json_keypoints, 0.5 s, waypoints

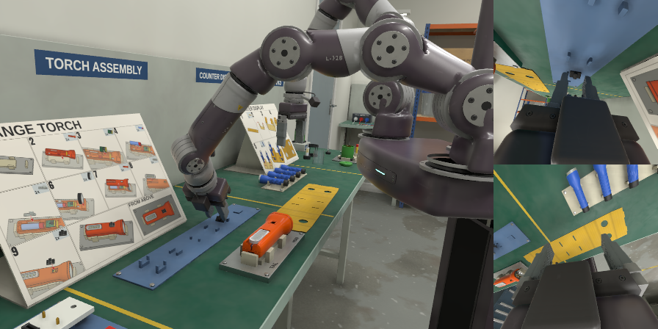R 289 -384 179, 0 0 -100, -64 -77 0, 94. L 490 -72 36, -20 -61 -76, 95 -32 0, 30. Base. Camera 408 771 350, 2 -98 -22, -100 -3 5
{"right": {"points": [288.3, -383.4, 298.5, 325.2, -340.2, 178.5, 252.2, -427.6, 178.6]}, "left": {"points": [515.0, 1.7, 127.6, 514.1, -79.7, 35.9, 466.8, -63.7, 35.8]}, "base": [0.0, 0.0, 0.000]}

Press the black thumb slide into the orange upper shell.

{"right": {"points": [288.4, -383.3, 298.5, 325.3, -340.2, 178.4, 252.3, -427.6, 178.6]}, "left": {"points": [510.9, -9.1, 114.7, 509.6, -91.1, 23.6, 462.2, -75.1, 23.6]}, "base": [0.0, 0.1, 0.000]}
